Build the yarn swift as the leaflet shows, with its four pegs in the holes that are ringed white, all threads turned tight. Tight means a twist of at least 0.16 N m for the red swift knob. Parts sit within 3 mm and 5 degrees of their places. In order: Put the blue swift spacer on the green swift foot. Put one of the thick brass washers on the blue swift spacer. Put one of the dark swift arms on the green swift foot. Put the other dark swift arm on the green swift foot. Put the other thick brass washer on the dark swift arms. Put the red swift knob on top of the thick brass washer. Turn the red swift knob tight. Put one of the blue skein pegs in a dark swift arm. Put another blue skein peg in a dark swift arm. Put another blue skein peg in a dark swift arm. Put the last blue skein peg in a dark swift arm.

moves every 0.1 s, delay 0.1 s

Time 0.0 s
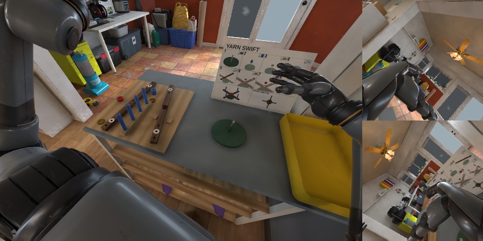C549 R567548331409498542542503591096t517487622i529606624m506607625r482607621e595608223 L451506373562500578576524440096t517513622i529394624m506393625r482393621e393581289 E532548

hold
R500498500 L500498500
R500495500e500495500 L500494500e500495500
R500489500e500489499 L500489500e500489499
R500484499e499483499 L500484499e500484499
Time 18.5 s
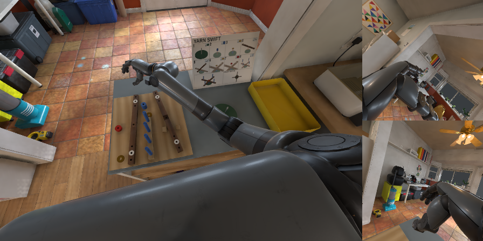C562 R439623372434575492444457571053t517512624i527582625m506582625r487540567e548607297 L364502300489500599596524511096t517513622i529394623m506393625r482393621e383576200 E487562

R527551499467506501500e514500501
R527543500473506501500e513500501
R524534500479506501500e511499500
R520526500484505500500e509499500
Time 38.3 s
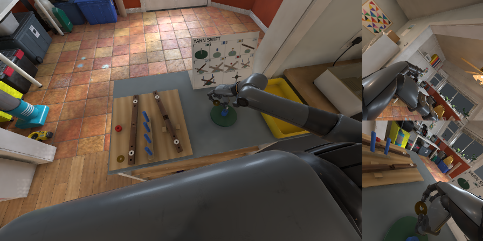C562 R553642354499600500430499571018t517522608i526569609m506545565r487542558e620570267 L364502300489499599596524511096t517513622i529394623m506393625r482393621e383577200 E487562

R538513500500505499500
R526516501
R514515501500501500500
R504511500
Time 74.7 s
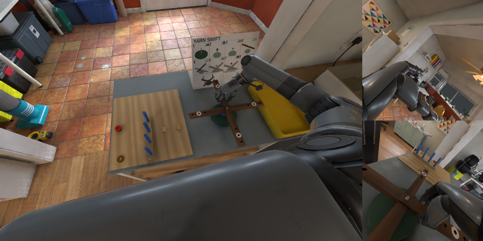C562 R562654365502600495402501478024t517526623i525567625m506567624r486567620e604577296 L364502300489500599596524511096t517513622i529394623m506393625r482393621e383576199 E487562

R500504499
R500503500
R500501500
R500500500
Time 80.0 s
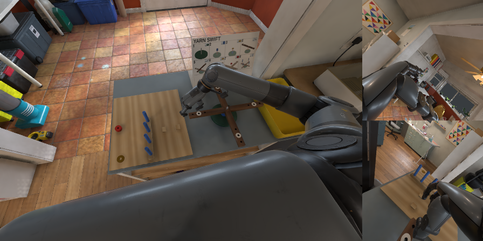C562 R507638335502600496408500460030t517514608i527578610m506544575r487540567e598581300 L364502300488500599596524511096t517513622i529394623m506393625r482393621e383576200 E487562

R452497473500496501500
R452498474500495500500
R452498473501495500500
R453499474501496501500
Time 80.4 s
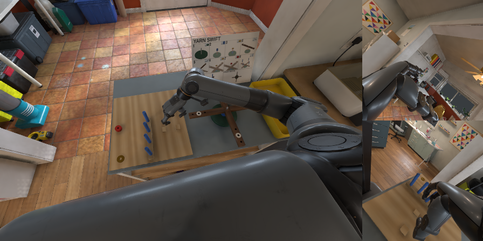C562 R489637324502600496411500455030t517514608i527578610m506544575r487540567e589586304 L364502300488500599596524511096t517513622i529394623m506393625r482393621e383576200 E487562

R452500473500496501500
R452501473501495501500
R452502473501495501500
R453504474501496501500
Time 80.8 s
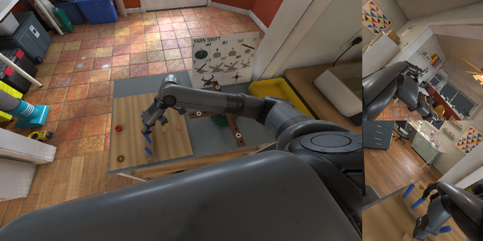C562 R466637311502600498415501448030t517514608i527578610m506544575r487540567e568593309 L364502300488500599596524511096t517513622i529394623m506393625r482393621e383576200 E487562

R452505474500496501500
R453507474500495501500
R454511474501495502500
R455515474501496502500
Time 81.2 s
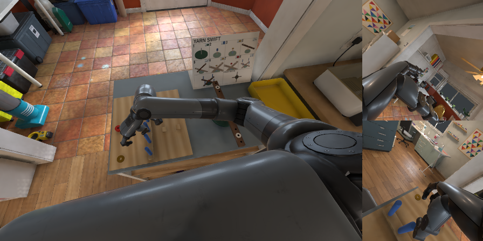C562 R445640300502600498418500442030t517514608i527578610m506544575r487540567e548595309 L364502300488500599596524511096t517513622i529394623m506393625r482393621e383576200 E487562

R456519475501496501500
R459526477501496501500
R465532481501496501500
R476534487500496502500
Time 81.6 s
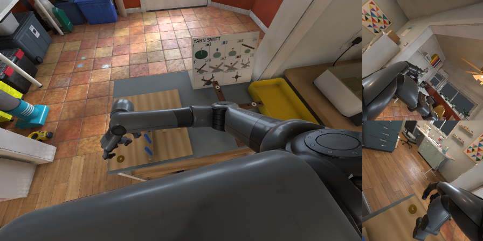C562 R427650290501600499422501437030t517514608i527578610m506544575r487540567e530597304 L364502300488500599596524511096t517513622i529394623m506393625r482393621e383576200 E487562

R486531493500497502500
R495523498
R500515499500499501500
R501508500
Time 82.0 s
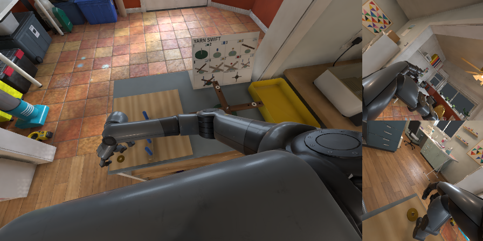C562 R422661287500600499425500434030t517514608i527578610m506544575r487540567e525598300 L364502300489500599596524511096t517513622i529394623m506393625r482393621e383576200 E487562

R500503500
hold
hold
hold
R500506501e498495505
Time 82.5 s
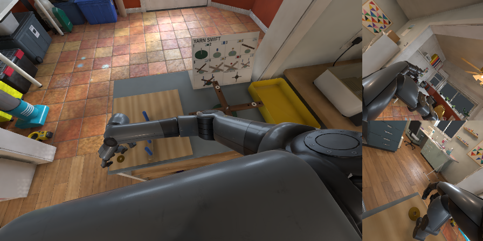C562 R422663287500600499425499434030t517514608i527578610m506544575r487540567e525598299 L364502300489500599596524511096t517513622i529394623m506393625r482393621e383576200 E487562

R500513501e495492507
R500518501e494492505
R500520500500500500500e493493502
R500518500e493495501
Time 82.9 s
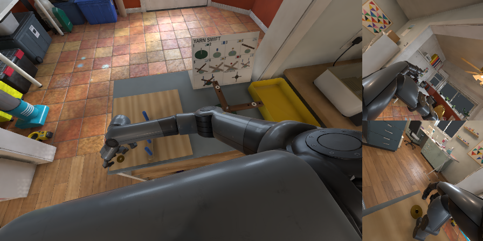C562 R421667287500600499425499434030t517514608i527578610m506544575r487540567e523596301 L364502300489500599596524511096t517513622i529394623m506393625r482393621e383576200 E487562

R500513500e495497500
R500507500
hold
hold
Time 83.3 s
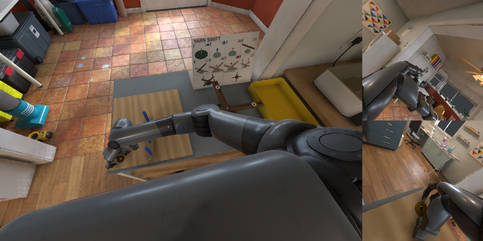C562 R421673287500600500425500434030t518514608i527578609m506544575r487540567e520594301 L364502300489500599596524511096t517513622i529394623m506393625r482393621e383576200 E487562

Rt500503500i500497500
Rt500505500i500495500
hold
Rt500505500i500495500
R501501500i500495500
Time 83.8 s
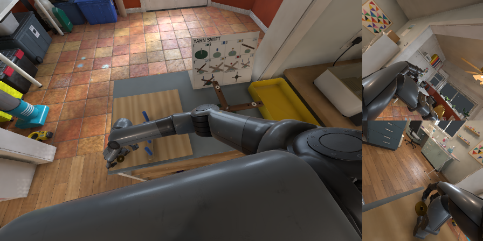C562 R421673287500600500425500434025t518517608i527575609m506544575r487540567e520594301 L364502300489500599596524511096t517513622i529394623m506393625r482393621e383576200 E487562

Rt500503500i500495500
Rt500503500i500495500
Ri500495500
Rt500499500i500499500
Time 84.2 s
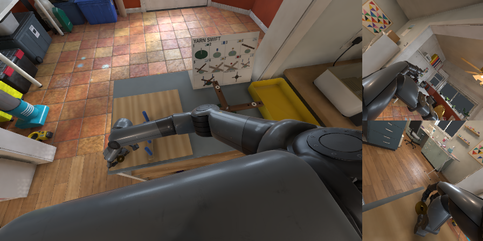C562 R421673287500600500425499434019t517521608i526569609m506544575r487540567e521594302 L364502300489500599596524511096t517513622i529394623m506393625r482393621e383576200 E487562

Rt500501500i500498499m500500499r500500499
Rt500502499i500497498m500500497r500500497
hold
Rt500504499i499495499m500500497r500500497
Rm500500497r500500497
Rm500500497r500500497
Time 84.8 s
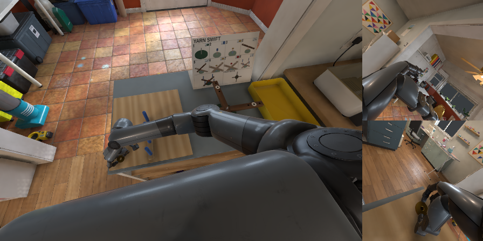C562 R421673287500600500425499434018t517522607i526569609m506544572r487540564e521594301 L364502300489500599596524511096t517513622i529394623m506393625r482393621e383576200 E487562

R500500500m500500497r500500497
R500496500
R500490500m500500497r500501498e501492508
R500478500e504488514
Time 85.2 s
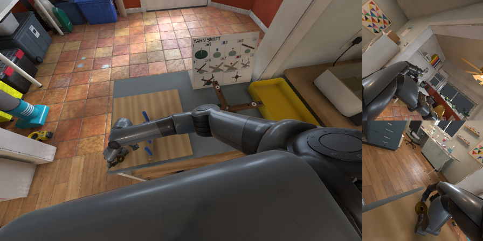C562 R421672287500600500425499434017t517522608i526569610m506544568r487540560e521593303 L364502300489500599596524511096t517513622i529394623m506393625r482393621e383576200 E487562

R501468500
R506463502500501500500m500501498r500501498
R511461505500503500500
R522464510500507500500
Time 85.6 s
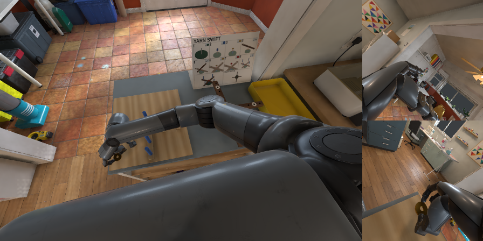C562 R422660287499600500425500434017t517522608i526569610m506544566r487541559e525589308 L364502300489500599596524511096t517513622i529394623m506393625r482393621e383576200 E487562

R532467515500510500500
R541473519499513499500
R546478521499515499500
R549482522499516500500
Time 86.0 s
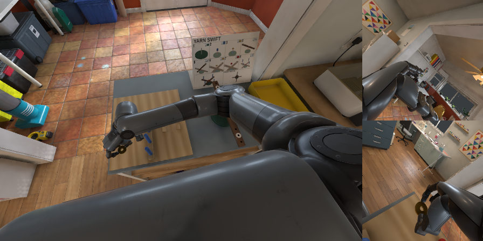C562 R435646293499600500416500445018t517522608i526569610m506545565r487542557e542586316 L364502300489500599596524511096t517513622i529394623m506393625r482393621e383577200 E487562

R550486522500516500500
R551489523500517499500
R551491523499516499500
R550493523499516499500
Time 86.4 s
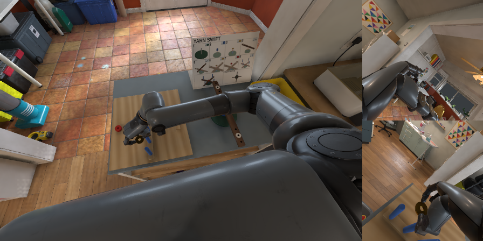C562 R458639304499600500405499470018t517522608i526569610m506545565r487542557e573583315 L364502300489499599596524511096t517513622i529394623m506393625r482393621e383577200 E487562

R551495523500516499500
R552496524500516499500
R551497523500516499500e547478478
R551498524500516499500e544475476
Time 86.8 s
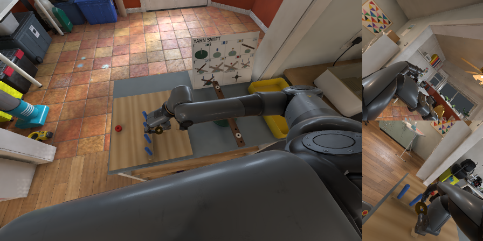C562 R477637313499600500400499491018t517522608i526569610m506545565r487542557e590579308 L364502300489500599596524511096t517513622i529394623m506393625r482393621e383577200 E487562

R550498523500516500500e539472475
R551500523500516500500e536470473
R551500523500516499500e531469473
R551501523500516499500
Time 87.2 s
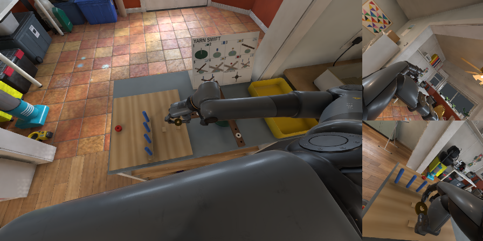C562 R502636324499600500402499518018t517522608i526569610m506545565r487542557e611564294 L364502300489500599596524511096t517513622i529394623m506393625r482393621e383576200 E487562

R550502523500516500500
R551503524500516500500
R551504524499515500500
R551505523500516500500
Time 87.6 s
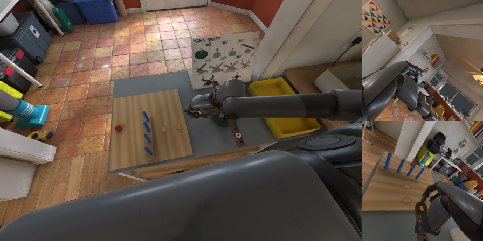C562 R524636334499600500409499541018t517522608i526569610m506545565r487542557e618550285 L364502300489499599596524511096t517513622i529394623m506393625r482393621e383577200 E487562

R550506523500516499500
R551508523500516499500
R550508524500516500500
R549511522500515500500
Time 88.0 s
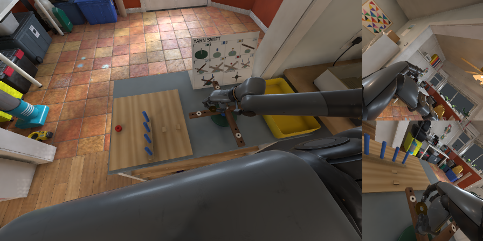C562 R546639345500600500421500561018t517522608i526569610m506545565r487542557e620542279 L364502300489500599596524511096t517513622i529394623m506393625r482393621e383577200 E487562

R546513521500513500500
R537516517500510500500
R528518513500506499500
R515516507500503499500
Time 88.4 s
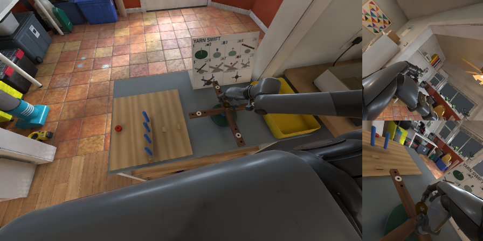C562 R563645352499600500433500574018t517522608i526569610m506545565r487542557e621543278 L364502300489500599596524511096t517513622i529394623m506393625r482393621e383576200 E487562

R505511503
R501506501
R500502501
Rt501502499
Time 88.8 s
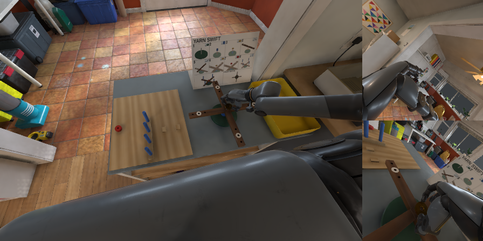C562 R566649354500600500434500575018t517522608i526569610m506545565r487542557e621546278 L364502300489500599596524511096t517513622i529394623m506393625r482393621e383576200 E487562

hold
hold
R499501500
R498503501
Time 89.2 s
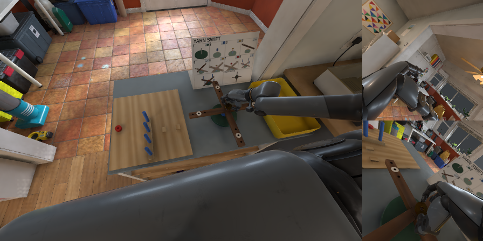C562 R566650354500600500434500575018t517522608i526569610m506545565r487542557e621546278 L364502300489500599596524511096t517513622i529394623m506393625r482393621e383576200 E487562

R499504501
R499504501
R500505500
R500506500
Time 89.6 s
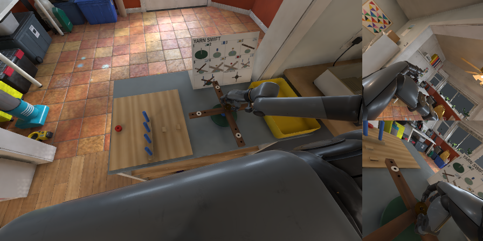C562 R565651354500600500434500575018t517522608i526569610m506545565r487542557e621548279 L364502300489500599596524511096t517513622i529394623m506393625r482393621e383576200 E487562

R500505500
R500503500
R500502500
hold
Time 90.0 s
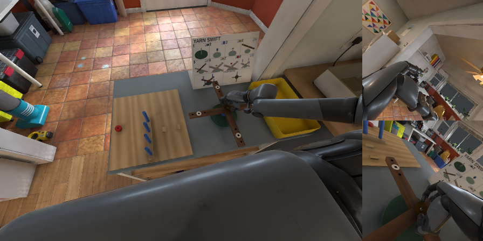C562 R565653354500600500434500575018t517522608i526569610m506545565r487542557e621550279 L364502300489500599596524511096t517513622i529394623m506393625r482393621e383576200 E487562

hold
hold
R500502499
R500505499
R500506499
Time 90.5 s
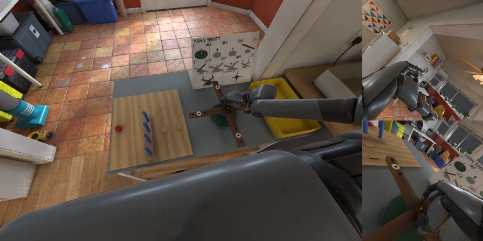C562 R565654354500600500434500575018t517522608i526569610m506545565r487542557e621550279 L364502300489500599596524511096t517513622i529394623m506393625r482393621e383576200 E487562

R500504500
hold
hold
hold
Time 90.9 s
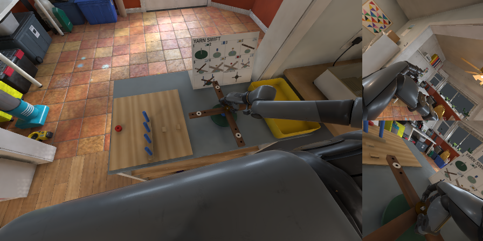C562 R565655354500600500434500575018t517522608i526569610m506545565r487542557e621552279 L364502300489500599596524511096t517513622i529394623m506393625r482393621e383576200 E487562

R501502500i500496498
Rt500501500i500499500
Rt500499500i500501500
Rt500498500i500501500
Rt500497500i500502500
Rt500497500i500503500
R500500500t500494500i501507500m500500502r500500501
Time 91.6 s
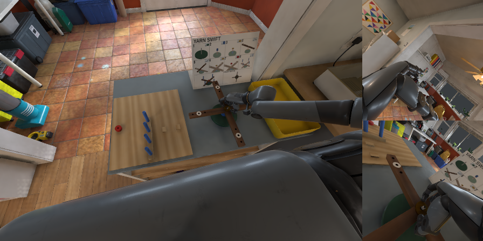C562 R566656354500600500434500575021t517520608i526570609m506545565r487542557e620552279 L364502300489500599596524511096t517513622i529394623m506393625r482393621e383576199 E487562

Rt500493501i501509500m500499505r500499505
Rt500493501i501509500m500500506
Rt500496500i501504500m500500506r500499506
R500500500i500499500m500500505r500499505
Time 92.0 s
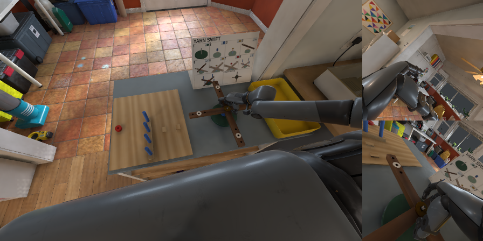C562 R566655354500600500434500575032t517513608i527579609m506544570r487541562e621552279 L364502300489500599596524511096t517513622i529394623m506393625r482393621e383576200 E487562

R501496500
R501491500
R500482500t500502500m500500501r500500501
R499477499t500503499
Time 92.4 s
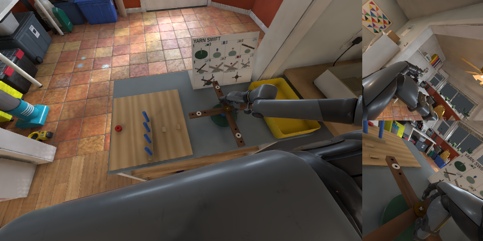C562 R566651354500600500434500575031t517513608i527578609m506544574r487540566e621548278 L364502300489500599596524511096t517513622i529394623m506393625r482393621e382576199 E487562

R499480500
R499487500
R500494500
R501498500
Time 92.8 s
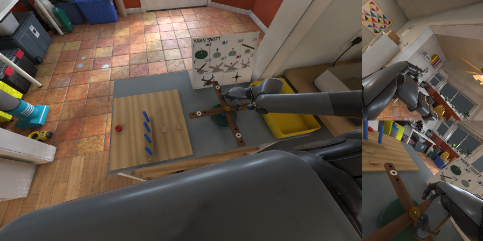C562 R566645354500600500434500575028t517516608i527578609m506544575r487540567e621542278 L364502300489500599596524511096t517513622i529394623m506393625r482393621e383576200 E487562

hold
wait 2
Rt500499503i500503505m500500504
Rt499492512i501512513m500502521
Rt499481515i502522514m500522541
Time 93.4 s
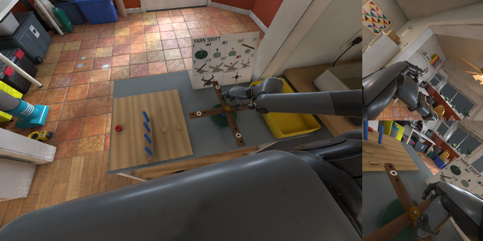C562 R566645354500600500434500575029t517516608i527578610m506544575r487540567e621542278 L364502300489500599596524511096t517513622i529394623m506393625r482393621e383576200 E487562

Rt500474510i502524508m500555544
Rt501480504i501515502m500554529
Rm500542510
Ri500501500m500519500
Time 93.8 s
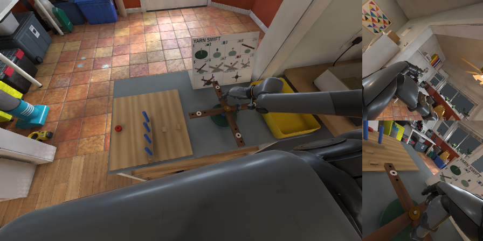C562 R566645354500600500434500575094t517489622i529606623m506594625r487540567e621542278 L364502300489500599596524511096t517513622i529394623m506393625r482393621e383576200 E487562

Rt500499500m500509499
Rt499502501m500501499
R497500499t499511501i499494501m500494499
R492499498500499500500i499489501m500488500
